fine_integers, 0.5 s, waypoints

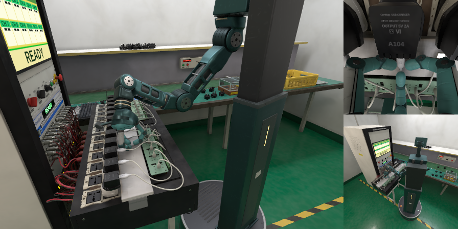R 100 502 134, -9 -10 -99, 66 -76 1, 17, tips 0 -17 136, 15 9 136, -14 8 134. Base. Camera -482 729 540, 74 -54 -41, -60 -80 -2
9957,50199,13397,28843,10754,-1830,1735,0,-1742,13597,1530,884,13575,-1371,792,13439,0,0,0

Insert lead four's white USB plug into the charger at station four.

9912,50228,14355,29200,10608,-1315,137,0,-1438,13401,1130,684,13276,-1171,692,13339,-14,0,2
